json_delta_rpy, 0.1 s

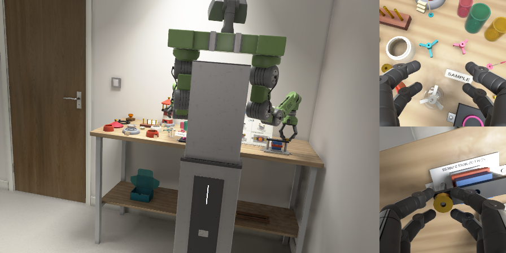R 480 -423 102, 0 0 -100, 24 97 0, 23, tips 18 -19 147, 18 20 147, -18 19 146, -18 -19 147. L 568 330 149, 52 15 -84, 24 -97 -3, 64, tips 18 40 147, 18 -40 146, -18 -40 146, -18 40 147. Base. Camera -1416 -90 544, 96 15 -22, 17 -98 8

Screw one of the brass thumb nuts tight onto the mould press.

{"right": {"rotation": {"roll": 0.1, "pitch": -0.1, "yaw": 11.8}}}
